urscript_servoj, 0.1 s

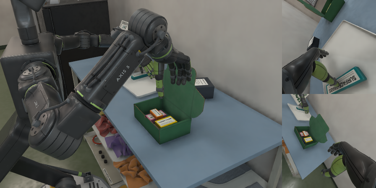R joints 101 83 -60 94 109 -93 -21, 399 -422 1122, 7 0 -100, 78 63 5, 67, tips 15 5 125, 21 88 125, 4 88 125, -12 88 122, -28 90 109. L joints 71 53 -78 58 123 -58 -94, 595 355 803, 30 1 -95, -22 97 -6, 96, tips 16 12 123, 21 -105 124, 4 -106 126, -13 -107 121, -28 -101 104. Torso joints 343. Base. Camera 147 -986 1437, 25 84 -48, 95 -31 -3
servoj([1.7584, 1.4472, -1.0421, 1.6464, 1.9109, -1.6187, -0.3591]) # right
rq_move(76) # right
set_thumb([0.015, 0.005, 0.125]) # right
set_index([0.021, 0.088, 0.125]) # right
set_middle([0.004, 0.088, 0.125]) # right
set_ring([-0.012, 0.088, 0.122]) # right
set_little([-0.028, 0.090, 0.109]) # right
servoj([1.2393, 0.9239, -1.3682, 1.0047, 2.1452, -1.0190, -1.6340]) # left
rq_move(0) # left
set_thumb([0.016, 0.012, 0.123]) # left
set_index([0.021, -0.105, 0.124]) # left
set_middle([0.004, -0.106, 0.126]) # left
set_ring([-0.013, -0.107, 0.121]) # left
set_little([-0.028, -0.101, 0.104]) # left
set_torso([0.343])
set_base([0.000, 0.000, 0.0000])

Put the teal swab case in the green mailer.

servoj([1.7591, 1.4482, -1.0416, 1.6481, 1.9115, -1.6191, -0.3582]) # right
set_thumb([0.015, 0.006, 0.124]) # right
servoj([1.2471, 0.9507, -1.3555, 0.9988, 2.1372, -1.0537, -1.6473]) # left
rq_move(44) # left
set_thumb([0.015, -0.002, 0.125]) # left
set_index([0.021, -0.092, 0.126]) # left
set_middle([0.004, -0.094, 0.126]) # left
set_ring([-0.013, -0.094, 0.121]) # left
set_little([-0.028, -0.089, 0.109]) # left
set_base([0.000, 0.000, 0.0001])
